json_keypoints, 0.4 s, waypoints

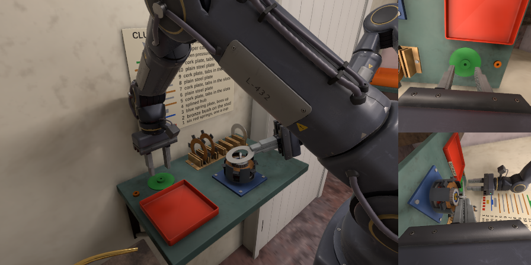R 407 108 96, 35 90 -26, 10 24 97, 1. L 536 349 50, 0 0 -100, -15 99 0, 41. Base. Camera 19 495 408, 79 -43 -43, -49 -87 -4
{"right": {"points": [364.9, -0.2, 126.9, 405.9, 105.5, 86.2, 407.9, 110.3, 106.1]}, "left": {"points": [535.8, 349.7, 170.1, 531.5, 379.3, 50.0, 540.7, 319.1, 50.2]}, "base": [0.0, 0.0, 0.000]}

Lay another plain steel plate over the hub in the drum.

{"right": {"points": [365.2, -0.1, 122.7, 406.2, 105.6, 82.1, 408.1, 110.4, 101.5]}, "left": {"points": [535.7, 350.0, 170.2, 531.3, 379.5, 50.1, 540.5, 319.4, 50.4]}, "base": [-0.2, -0.1, 0.000]}
